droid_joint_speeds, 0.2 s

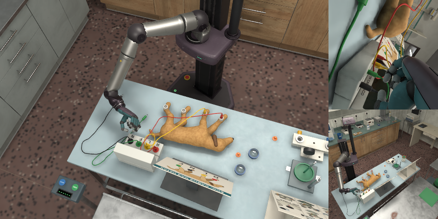R joints 23 74 15 63 -112 -72 -34, 710 54 95, 78 56 -28, -59 81 0, 7, tips 17 31 106, 18 63 107, 6 43 74, -10 40 66, -21 39 60. Torso joints 705. Camera 1026 688 1547, -32 -35 -88, -64 77 -7

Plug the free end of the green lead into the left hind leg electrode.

[-0.03, -0.44, -0.17, 0.56, 0.04, 0.36, 0.32, 0.92, 0.000, 0.000, 0.000, 0.000, 0.000, 0.000, 0.000, 0.000, 0.000, 0.000, 0.000, 0.000, 0.000, 0.000, 0.000, 0.000]
